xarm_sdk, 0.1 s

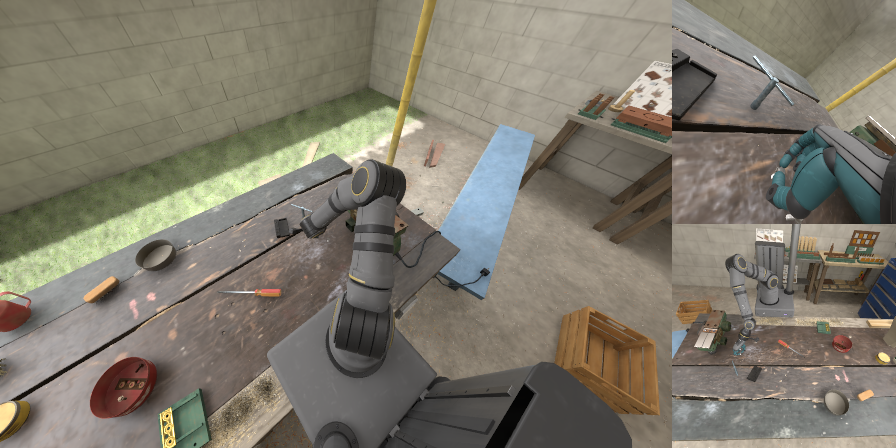R 468 -170 822, 4 1 -100, 63 -77 2, 3, tips 14 27 90, 15 47 92, 5 37 57. Base. Head -38 52. Camera -1 111 1561, 49 -39 -78, -62 -78 0
arm.set_servo_cartesian([468.0, -170.3, 822.1, 178.9, -2.2, 39.2])
arm.set_gripper_position(26)
arm.move_thumb(14.4, 26.6, 90.1)
arm.move_index(15.4, 46.8, 91.8)
arm.move_middle(5.4, 36.7, 57.2)
base.move(0.0, 0.0, 0.0)
head.move(-38.3, 51.5)

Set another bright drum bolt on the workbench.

arm.set_servo_cartesian([469.2, -170.1, 817.9, 179.6, -5.7, 39.2])
arm.set_gripper_position(6)
arm.move_thumb(14.8, 28.4, 89.3)
arm.move_index(15.4, 44.3, 90.6)
arm.move_middle(5.4, 36.8, 57.4)
base.move(0.2, 0.0, 0.0)
head.move(-38.2, 51.5)
